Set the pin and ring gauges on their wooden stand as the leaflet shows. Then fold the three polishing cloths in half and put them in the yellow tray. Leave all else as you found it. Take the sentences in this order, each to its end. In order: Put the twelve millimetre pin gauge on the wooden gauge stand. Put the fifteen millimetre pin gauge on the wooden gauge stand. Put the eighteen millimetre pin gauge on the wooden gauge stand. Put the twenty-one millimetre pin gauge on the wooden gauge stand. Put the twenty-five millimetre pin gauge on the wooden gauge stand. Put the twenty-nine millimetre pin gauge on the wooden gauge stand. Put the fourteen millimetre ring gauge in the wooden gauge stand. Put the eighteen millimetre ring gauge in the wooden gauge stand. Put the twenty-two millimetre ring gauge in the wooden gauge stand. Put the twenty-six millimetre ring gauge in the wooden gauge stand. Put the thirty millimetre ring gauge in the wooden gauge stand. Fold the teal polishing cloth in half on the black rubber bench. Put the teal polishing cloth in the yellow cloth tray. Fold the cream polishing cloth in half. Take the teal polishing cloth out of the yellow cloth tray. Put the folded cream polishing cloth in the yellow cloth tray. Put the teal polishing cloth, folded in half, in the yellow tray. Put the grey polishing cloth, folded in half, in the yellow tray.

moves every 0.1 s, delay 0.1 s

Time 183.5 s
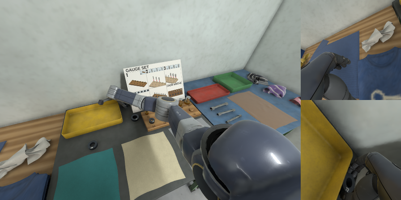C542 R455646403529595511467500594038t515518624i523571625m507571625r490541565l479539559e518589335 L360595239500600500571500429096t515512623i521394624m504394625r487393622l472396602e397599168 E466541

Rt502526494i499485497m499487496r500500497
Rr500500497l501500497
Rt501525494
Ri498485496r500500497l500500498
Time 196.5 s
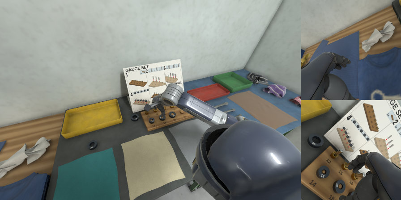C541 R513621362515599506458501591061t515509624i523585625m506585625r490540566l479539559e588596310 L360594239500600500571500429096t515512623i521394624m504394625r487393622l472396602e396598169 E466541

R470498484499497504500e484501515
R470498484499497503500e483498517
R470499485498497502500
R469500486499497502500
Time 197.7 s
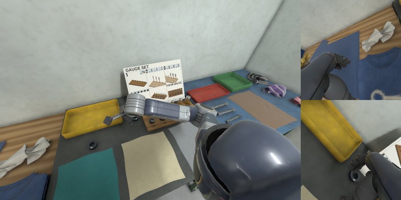C541 R470622344506600503445501584061t515509624i523585625m506585625r490540566l479539559e558596330 L360594239500600500571500429096t515512623i521394624m504394625r487393622l472396602e396598168 E466541

R468500487499497502500e470496508
R469501487500497502500e471495506
R469501486500497501500e472497505
R469501486499497501500
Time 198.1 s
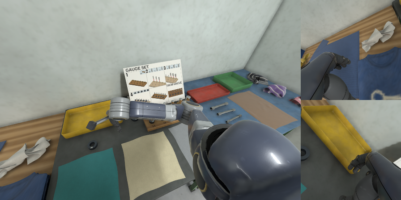C541 R456623339504600502441501581061t515509624i523585625m506585625r490540566l479539559e544595334 L360594239500600500571500429096t515512623i521394624m504394625r487393622l472396602e397598168 E466541

R469501487499497502500
R469501487500497502500
R469500487500497502500
R469500487499496502500e472494498
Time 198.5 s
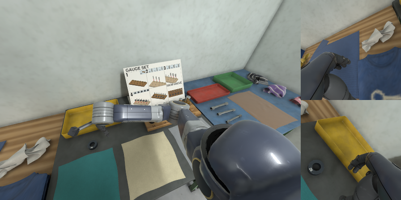C541 R441623333503600501438500578061t515509624i523585625m506585625r490540566l479539559e531594335 L360595239500600500571500429096t515512623i521394624m504394625r487393622l472396602e397598168 E466541

R470501487499496501500e473493498
R472503488499497501500e475496496
R477508490500498502500
R483515493
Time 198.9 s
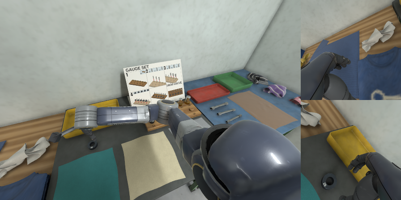C541 R428624328501600500434501575062t515509624i523585625m506585625r490540566l479539559e519592334 L360594239500600500571500429096t515512623i521394624m504394625r487393622l472396602e397598168 E466541

R491522495500499501500
R498525498
R501522499
R502517500
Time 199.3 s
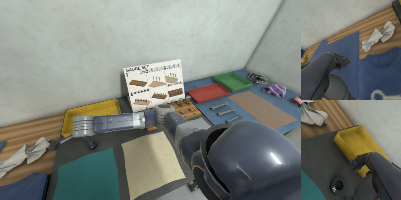C541 R424634327500600500433500574062t515509624i523585625m506585625r490540566l479539559e516596331 L360594239500600500571500429096t515512623i521394624m504394625r487393622l472396602e397598168 E466541

R501508500
R501502500
hold
hold
hold
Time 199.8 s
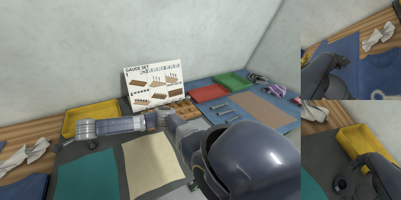C541 R424638327500600500433500574062t515509624i523585625m506585625r490540566l479539559e517598330 L360594239500600500571500429096t515512623i521394624m504394625r487393622l472396602e397598168 E466541

hold
R502499500
Re500496502
hold
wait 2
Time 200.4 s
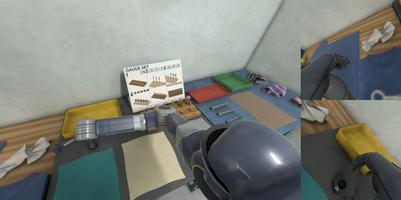C541 R424638327500600500433500574062t515509624i523585625m506585625r490540566l479539559e517598330 L360595239500600500571500429096t515512623i521394624m504394625r487393622l472396602e397598168 E466541

R502501499
R502504499
R501507500
R501508500
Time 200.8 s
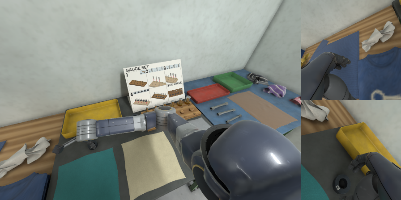C541 R424639327500600500433500574062t515509624i523585625m506585625r490540566l479539559e517598330 L360595239500600500571500429096t515512623i521394624m504394625r487393622l472396602e397598168 E466541

R501509499
R501510500
R501510500
R502509500
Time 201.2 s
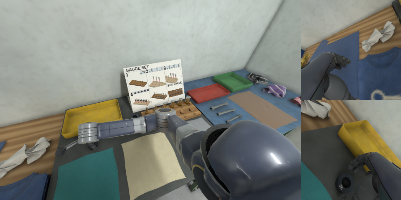C541 R424643327500600500433500574062t515509624i523585625m506585625r490540566l479539559e518600329 L360595239500600500571500429096t515512623i521394624m504394625r487393622l472396602e397598168 E466541

R502507500
R501504500
R501502499499500500500
hold
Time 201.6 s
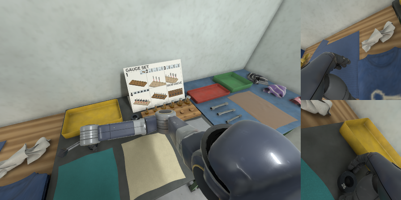C541 R424646327500600500433500574062t515509624i523585625m506585625r490540566l479539559e518602328 L360594239500600500571500429096t515512623i521394624m504394625r487393622l472396602e397598168 E466541

hold
Rt500505500i500496500m500496500
Rt500506500i500495500m500495500
Rt500506500i500495500m500495500
Rt500505500i500495500m500495500
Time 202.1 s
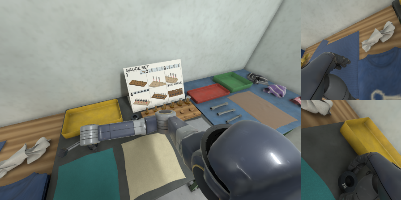C541 R424646327500600499433501574053t515513624i523581625m506581625r490540566l479539559e518602328 L360595239500600500571500429096t515512623i521394624m504394625r487393622l472396602e397598168 E466541

Rt500504500i500495500m500495500
Rt500504500i500495500m500495500
Rt500504500i500495500m500495500
Rt500499500i501500500m500499500
Rt501510498i500496499m500495498r500500499
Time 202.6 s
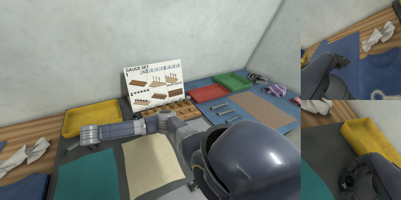C541 R424646327500600499433501574044t515516624i524576625m506575626r490540566l479539559e518602328 L360595239500600500571500429096t515512623i521394624m504394625r487393622l472396602e397598168 E466541

Rt502521495i499491498m500491497r500500497l500500498
Rt502529493i498486498m500487496l501500497
Rt502527493i498487497r500500497
Rt502528493i498485497m500485496r500500497l501501497
hold
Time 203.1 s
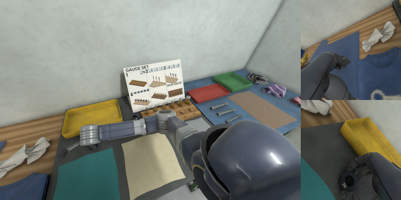C541 R424646327500600499433501574040t515519624i524575625m506575625r490540562l479539556e518602328 L360594239500600500571500429096t515512623i521394624m504394625r487393622l472396602e397598168 E466541

Rr500500497l500500498
Rr500501497l500500498
hold
hold
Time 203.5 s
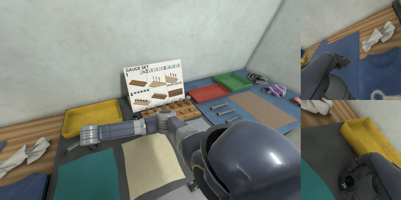C541 R424646327500600499433501574040t515519624i523574625m506574625r490541559l479540553e518602328 L360595239500600500571500429096t515512623i521394624m504394625r487393622l472396602e397598168 E466541

R501492500r500501498l500501498
R501485500
R501477500e496488506
R502471499r499501499l500501499
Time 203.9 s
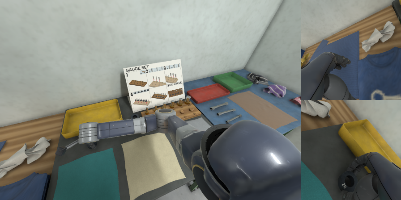C541 R424642327500600499433501574040t515519624i523574625m506574625r490542557l478541551e518601329 L360595239500600500571500429096t515512623i521394624m504394625r487393622l472396602e397598168 E466541

R501466500
R501466500
R505468501
R510473503e503487507
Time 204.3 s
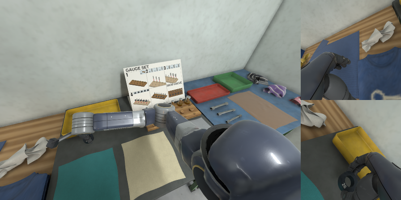C541 R424628327500600499433501574040t515519624i523574625m506574625r490542556l478542551e516595331 L360594239500600500571500429096t515512623i521394624m504394625r487393622l472396602e397598168 E466541

R518482507500501500500e512492507
R526491511500502500500e521500506
R530496512500502500500e527504505
R533498513500502500500e529504504
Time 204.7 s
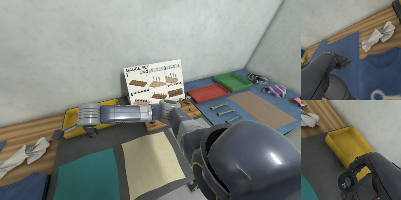C541 R433622330500600499434500575040t515519624i523574625m506574625r490542556l478542551e521592334 L360595239500600500571500429096t515512623i521394624m504394625r487393622l472396602e397598168 E466541

R533499513500502500500
R533500513500502500500
R533499513500503500500
R533499513e532503498
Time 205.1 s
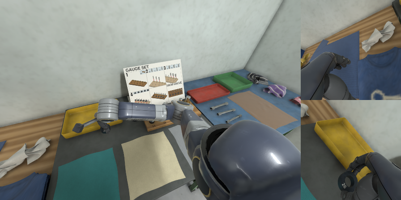C542 R447622336500600500437500578040t515519624i523574625m506574625r490542556l478542551e535595334 L360594239500600500571500429096t515512623i521394624m504394625r487393622l472396602e397598168 E466541

R533500513500502500500
R533499513500502500500
R533499513500503499500
R533499513e531502492
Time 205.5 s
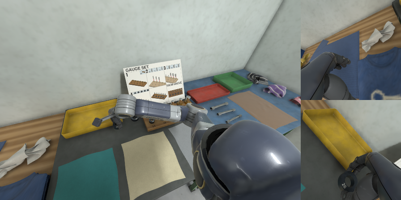C542 R461622342500600500440500580040t515519624i523574625m506574625r490542556l478542551e549597332 L360594239500600500571500429096t515512623i521394624m504394625r487393622l472396602e397598168 E466541

R533499513500502500500e532501490
R533499513500502500500e531502488
R533499513500503500500e529503486
R533499513e528503485
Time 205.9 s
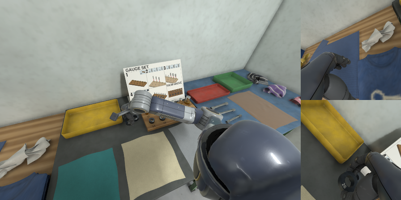C542 R475622347500600500442500582040t515519624i523574625m506574625r490542556l478542551e563599327 L360595239500600500571500429096t515512623i521394624m504394625r487393622l472396602e396598168 E466541

R533499513500502500500e527502484
R533499513500503500500e526502483
R533499513e523500482
R533499513500502499500e522501482
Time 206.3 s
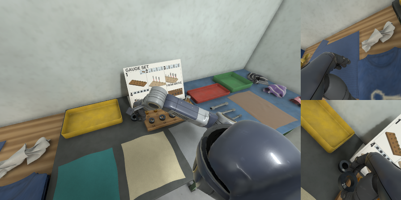C542 R489622353500600500446500584040t515519624i523574625m506574625r490542556l478542551e575600319 L360594239500600500571500429096t515512623i521394624m504394625r487393622l472396602e396598168 E466541

R532499513501502500500e521501481
R532499512500503500500e520501481
R533499513500503500500e518500481
R533499513500502500500e516500481
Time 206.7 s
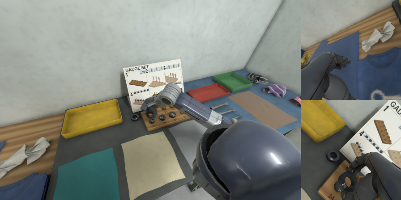C541 R503622359500600500449500586040t515519624i523574625m506574625r490542556l478542551e584600310 L360594239500600500571500429096t515512623i521394624m504394625r487393622l472396602e396598168 E466541

R533499513500502500500e515499482
R532499513500502500500e513499483
R533499513500502500500e512499484
R532499512501502500500e510499485
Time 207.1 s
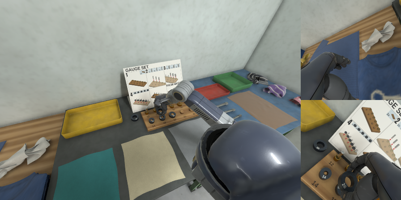C541 R518622364500600500451500587040t515519624i523574625m506574625r490542556l478542551e591600302 L360594239500600500571500429096t515512623i521394624m504394625r487393622l472396602e396598168 E466541

R532499512501503499500e510498486
R533499513500503500500e508497488
R533499513500502500500
R532499513500502500500
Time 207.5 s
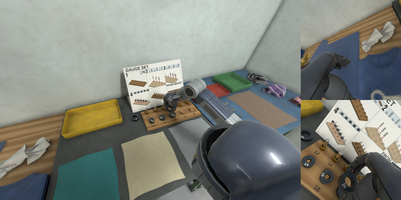C541 R532622370500600500454500589040t515519624i523574625m506574625r490542556l478542551e595600295 L360594239500600500571500429096t515512623i521394624m504394625r487393622l472396602e396598169 E466541

R532499512500502500500
R533499512500502500500
R532499512501503500500e505495494
R530501512e505495495
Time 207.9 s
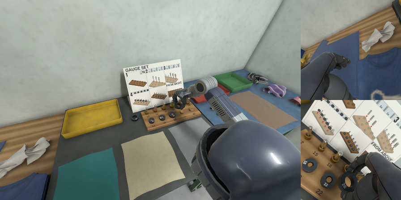C541 R546622376500600500457500590040t515519624i523574625m506574625r490542556l478542551e597599292 L360594239500600500571500429096t515512623i521394624m504394625r487393622l472396602e396598168 E466541

R522508508
R513515504500501500500
R505517501
R501514500
